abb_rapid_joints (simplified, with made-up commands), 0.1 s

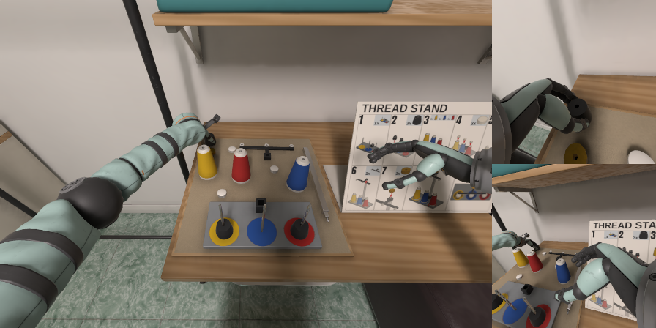R joints 24 53 26 130 109 -96 90, 460 -258 1005, 8 76 -64, 99 -11 0, 60, tips 13 3 105, 18 75 105, 3 76 105. L joints 82 26 -53 40 49 -55 107, 804 139 815, 35 -42 -84, -77 -64 0, 35, tips 13 -16 104, 18 -63 105, 3 -65 105. Torso joints 159. Base. Head 0 31. Camera 209 -1 1273, 70 0 -71, 0 -100 0
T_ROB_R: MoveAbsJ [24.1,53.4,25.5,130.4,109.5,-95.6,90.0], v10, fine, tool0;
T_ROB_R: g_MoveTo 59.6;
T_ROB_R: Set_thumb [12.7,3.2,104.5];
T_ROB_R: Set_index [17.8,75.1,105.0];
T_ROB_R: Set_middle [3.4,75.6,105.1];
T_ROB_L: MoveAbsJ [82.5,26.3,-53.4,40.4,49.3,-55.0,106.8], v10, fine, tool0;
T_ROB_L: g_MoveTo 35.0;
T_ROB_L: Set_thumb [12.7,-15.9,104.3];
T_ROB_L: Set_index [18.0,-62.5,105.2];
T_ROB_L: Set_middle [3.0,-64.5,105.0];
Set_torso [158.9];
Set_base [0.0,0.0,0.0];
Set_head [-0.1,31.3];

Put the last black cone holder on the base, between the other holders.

T_ROB_R: MoveAbsJ [24.1,53.5,25.6,130.5,109.6,-95.6,90.1], v10, fine, tool0;
T_ROB_R: g_MoveTo 60.3;
T_ROB_R: Set_thumb [13.0,3.3,103.8];
T_ROB_R: Set_index [17.7,75.7,105.9];
T_ROB_R: Set_middle [3.5,75.8,105.1];
T_ROB_L: MoveAbsJ [84.2,29.9,-54.3,46.1,54.0,-59.3,107.0], v300, fine, tool0;
T_ROB_L: g_MoveTo 20.0;
T_ROB_L: Set_thumb [13.6,-26.6,102.4];
T_ROB_L: Set_index [18.0,-55.5,104.2];
T_ROB_L: Set_middle [4.0,-59.5,104.0];
Set_base [0.1,-0.1,0.0];
